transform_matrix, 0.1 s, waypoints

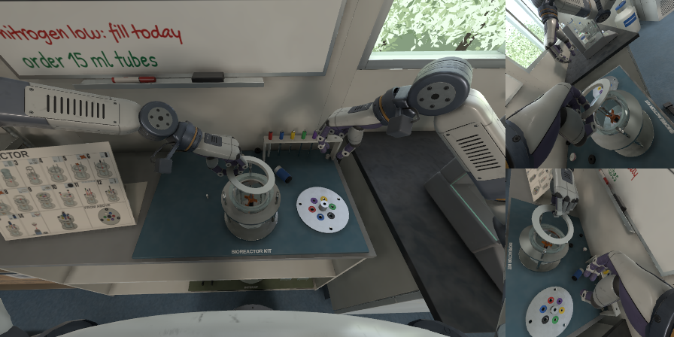R 477 -204 1094, 1 0 -100, 63 77 0, 25, tips 15 27 124, 24 67 125, 6 67 125, -10 40 66, -22 39 60. L 449 51 1030, 2 -20 -98, -10 97 -21, 0, tips 17 -39 105, 19 -52 107, 6 -45 63, -10 -43 56, -22 -42 51. Base. Head 0 50. Camera 127 0 1439, 64 0 -77, 0 -100 0
right matrix: -0.774 0.633 0.005 0.477 0.633 0.774 -0.003 -0.204 -0.006 0.001 -1.000 1.094; gripper: 0.025; thumb: 0.015 0.027 0.124; index: 0.024 0.067 0.125; middle: 0.006 0.067 0.125; ring: -0.010 0.040 0.066; little: -0.022 0.039 0.060
left matrix: -0.995 -0.098 0.024 0.449 -0.100 0.974 -0.205 0.051 -0.003 -0.206 -0.979 1.030; gripper: 0.000; thumb: 0.017 -0.039 0.105; index: 0.019 -0.052 0.107; middle: 0.006 -0.045 0.063; ring: -0.010 -0.043 0.056; little: -0.022 -0.042 0.051
base: 0.000 0.000 0.000
head: -0.001 0.874

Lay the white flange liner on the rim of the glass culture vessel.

right matrix: -0.774 0.634 0.005 0.476 0.633 0.774 -0.003 -0.203 -0.006 0.001 -1.000 1.094; index: 0.024 0.068 0.125; little: -0.021 0.039 0.059
left matrix: -0.995 -0.098 0.023 0.449 -0.100 0.974 -0.205 0.051 -0.003 -0.206 -0.978 0.990; thumb: 0.019 -0.047 0.100; index: 0.022 -0.041 0.099; ring: -0.010 -0.042 0.057; little: -0.021 -0.042 0.051
head: -0.010 0.872
